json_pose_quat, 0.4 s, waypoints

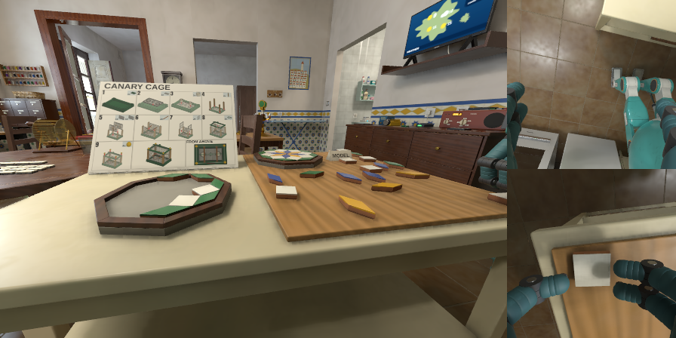R 311 -555 34, 1 0 -100, 23 97 1, 39, tips 0 -29 130, 12 27 131, -12 27 131. L 289 357 268, 0 0 -100, 0 -100 0, 126, tips 0 75 145, 12 -74 147, -12 -74 147. Base. Head -19 16. Camera 181 -30 156, 91 -31 -27, -32 -95 0
{"right": {"position": [0.311, -0.555, 0.034], "rotation": [0.003, 0.114, 0.994, 0.003], "gripper": 0.039, "thumb": [0.000, -0.029, 0.130], "index": [0.012, 0.027, 0.131], "middle": [-0.012, 0.027, 0.131]}, "left": {"position": [0.289, 0.357, 0.268], "rotation": [0.002, 1.000, 0.000, -0.002], "gripper": 0.126, "thumb": [0.000, 0.075, 0.145], "index": [0.012, -0.074, 0.147], "middle": [-0.012, -0.074, 0.147]}, "base": [0.000, 0.000, 0.000], "head": [-0.325, 0.278]}

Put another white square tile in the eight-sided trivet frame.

{"right": {"position": [0.312, -0.553, 0.019], "rotation": [0.003, 0.122, 0.992, 0.003], "thumb": [0.000, -0.028, 0.130]}, "left": {"rotation": [0.000, 1.000, 0.000, 0.000]}, "head": [-0.323, 0.278]}
